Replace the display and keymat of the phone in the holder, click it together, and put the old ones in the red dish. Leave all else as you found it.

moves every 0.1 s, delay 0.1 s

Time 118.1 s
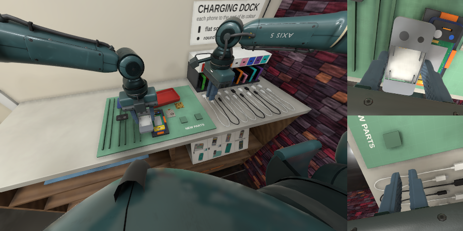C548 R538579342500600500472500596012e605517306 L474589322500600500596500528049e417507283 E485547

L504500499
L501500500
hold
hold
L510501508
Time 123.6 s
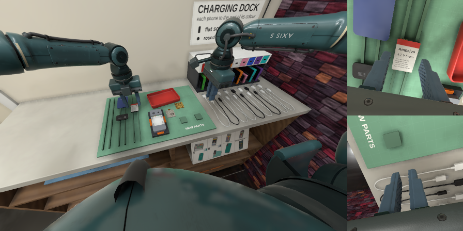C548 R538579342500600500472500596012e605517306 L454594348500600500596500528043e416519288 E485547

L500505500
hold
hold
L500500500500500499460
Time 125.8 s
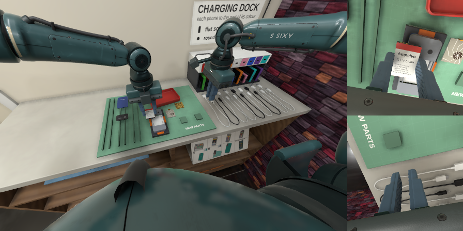C548 R538579342500600500472500596012e605517306 L478588330500600500596500528033e422510287 E485547

L514499488e507496500
L507500495
L503500498
L501500499
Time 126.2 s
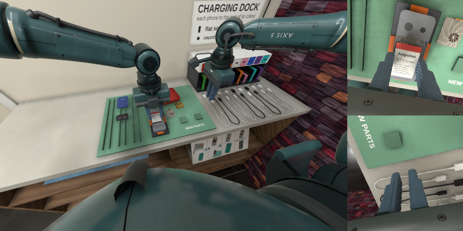C548 R538578342500600500472500596012e605517306 L483588326500600500596500528033e425508287 E485547

hold
hold
hold
L501507503
L502513505
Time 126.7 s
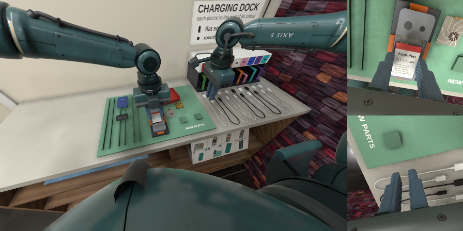C548 R538578342500600500472500596012e605517306 L484588326500600500596500528033e425508287 E485547

L502513503501500499500
L501510501501500499500
hold
L500502500
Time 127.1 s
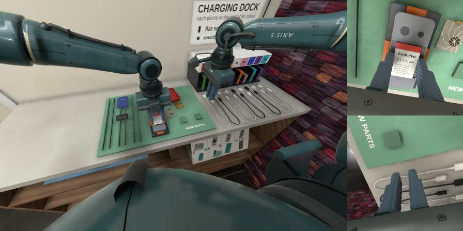C548 R538578342500600500472500596012e605517306 L484593327501600501596499528033e426511288 E485547

hold
hold
L500501500
L500500500500500500510
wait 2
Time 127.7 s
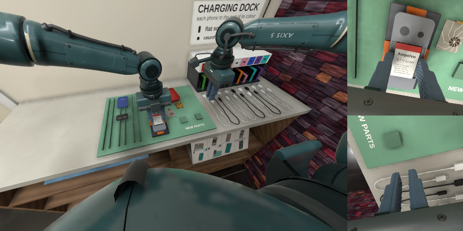C548 R538578342500600500472500596012e605517306 L484593327501600501596499528035e426511288 E485547

hold
hold
L499497500499500501500
L499494500499500501477
hold
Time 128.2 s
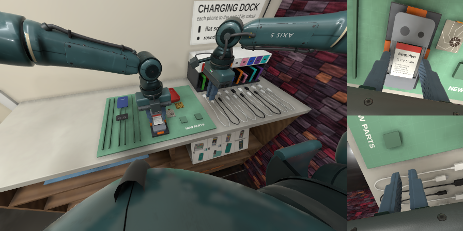C548 R538578342500600500472500596012e605517306 L484592327500600500596500528043e426511288 E485547

hold
hold
hold
hold
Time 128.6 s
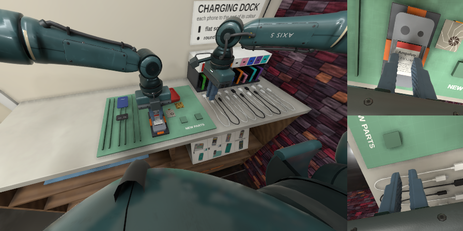C548 R538578342500600500472500596012e605517306 L484591327500600500596500528020e426510288 E485547

hold
L500503499
L500506499
L500509500
L499511500
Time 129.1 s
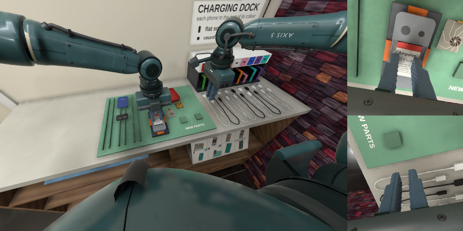C548 R538578342500600500472500596012e605517306 L484592327500600500596500528020e426511289 E485547

L499514499
L499516500
L499517499
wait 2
L499510500e502501501
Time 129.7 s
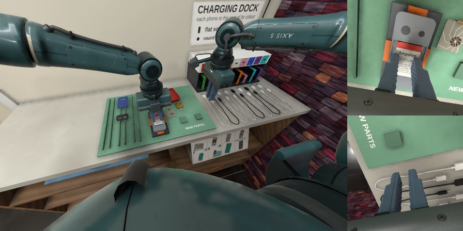C548 R538578343500600500472500596012e605517307 L484593327500600501596500528020e426511289 E485547

L500502501
L500496501
L498490501500500500539
L486491503
